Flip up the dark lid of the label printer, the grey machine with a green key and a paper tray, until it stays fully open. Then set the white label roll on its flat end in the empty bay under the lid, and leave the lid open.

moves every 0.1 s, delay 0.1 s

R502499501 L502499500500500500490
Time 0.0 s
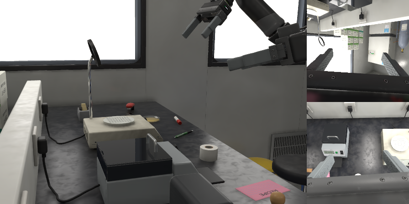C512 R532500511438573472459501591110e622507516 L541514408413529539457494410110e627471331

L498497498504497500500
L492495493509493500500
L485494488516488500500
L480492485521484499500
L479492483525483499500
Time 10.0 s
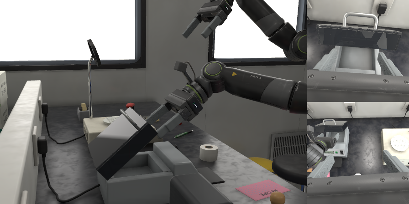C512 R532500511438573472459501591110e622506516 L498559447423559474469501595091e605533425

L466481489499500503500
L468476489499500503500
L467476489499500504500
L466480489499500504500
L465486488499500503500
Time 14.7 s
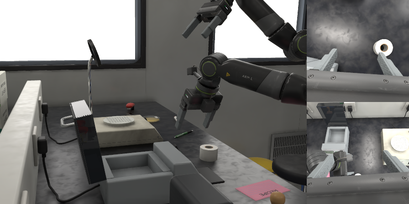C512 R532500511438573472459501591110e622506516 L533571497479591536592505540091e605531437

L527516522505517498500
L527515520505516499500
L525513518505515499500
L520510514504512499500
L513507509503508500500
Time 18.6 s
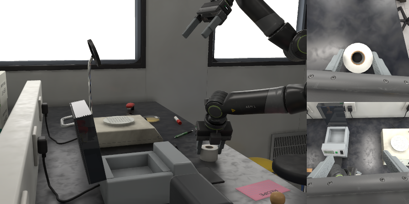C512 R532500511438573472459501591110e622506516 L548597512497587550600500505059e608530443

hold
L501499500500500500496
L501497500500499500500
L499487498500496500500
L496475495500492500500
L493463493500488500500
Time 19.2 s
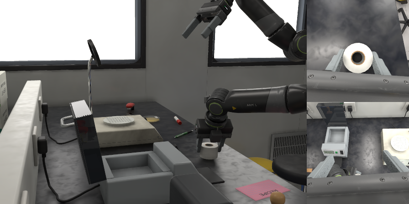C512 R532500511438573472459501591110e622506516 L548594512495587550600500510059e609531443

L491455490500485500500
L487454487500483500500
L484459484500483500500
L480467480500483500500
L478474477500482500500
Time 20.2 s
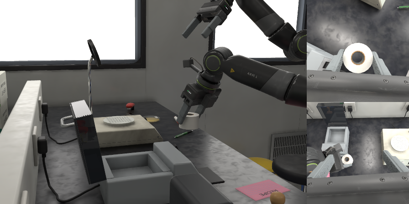C512 R532500511438573472459501591110e622506516 L525563489467587537574500567059e606532432

L470495466500482501500
L470495466500483501500
L469496466500483500500
L469498465500482500500
L469499464500482500500
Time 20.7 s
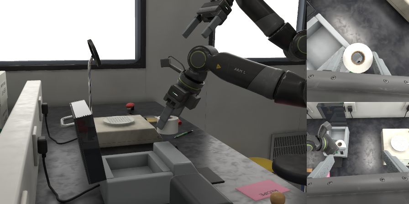C512 R532500511438573472459501591110e622506516 L508562469457587524548500588059e595529421

L470502464499483501500
L470506464499484501500
L472512466500486500500
L475516469500488500500
L481514477500491501500
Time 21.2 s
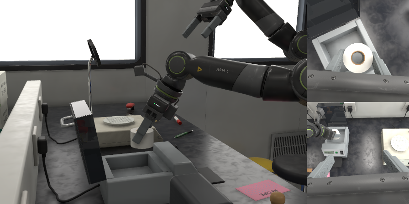C512 R532500511438573472459501591110e622507516 L490566450452587510520500598059e585522413

L488510485500494501500
L496504493
L501500498
hold
L502499501
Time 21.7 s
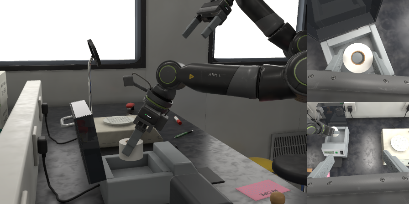C512 R532500511438573472459501591110e622507516 L485571444450587506512500599059e581520413

L502501501
L502507501
L502515501
L502520501
L502522500
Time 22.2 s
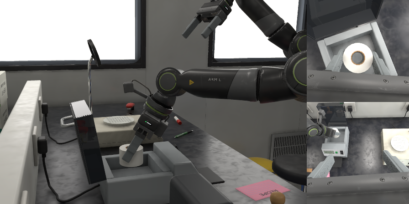C512 R532500511438573472459501591110e622507516 L485576444450587506512500599059e581520414

L502517500
L502512500
L502508500
L502506500
L502503501
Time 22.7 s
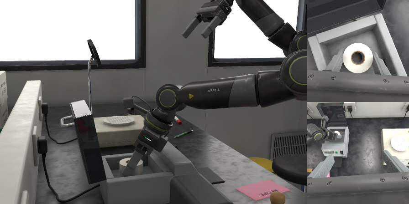C512 R532500511438573472459501591110e622507516 L485585444450587506513500599059e581519417

hold
hold
hold
L502499500500500500517
hold
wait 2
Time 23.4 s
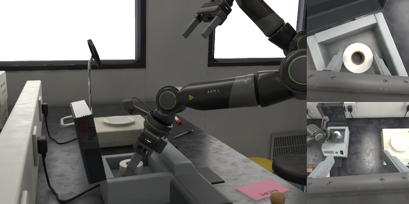C512 R532500511438573472459501591110e622507516 L485585444450587506513500599059e580519417

hold
hold
L502492500
L502481500
L504470500
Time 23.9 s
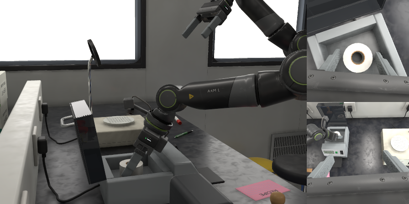C512 R532500511438573472459501591110e622507516 L485583444450587506513500599076e581519417

L508463499500500501500
L515460498500500503500
L525462497500500505500
L532465497501500506500
L533467496501500507500
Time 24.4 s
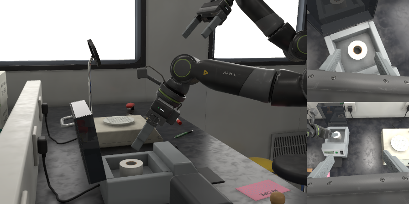C512 R532500511438573472459501591110e622507516 L493564443446584507512500599076e588524408

L528473497501500506500
L520481498500500504500
L512489499500500502500
hold
L502499500
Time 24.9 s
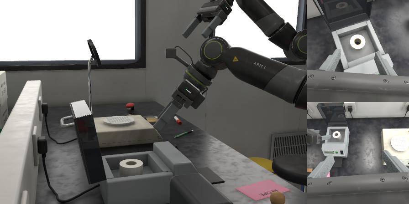C512 R532500511438573472459501591110e622506516 L504553442439579508513500599076e598529401

hold
hold
hold
hold
hold
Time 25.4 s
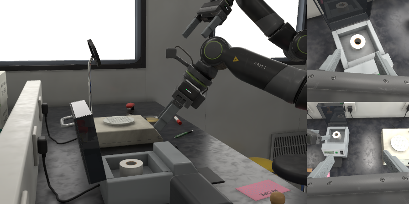C512 R532500511438573472459501591110e622507516 L504553442439579508513500599076e599529401

hold
hold
hold
hold
hold
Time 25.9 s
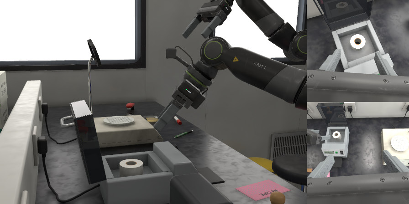C512 R532500511438573472459501591110e622507516 L504553442439579508513500599076e599529401

done
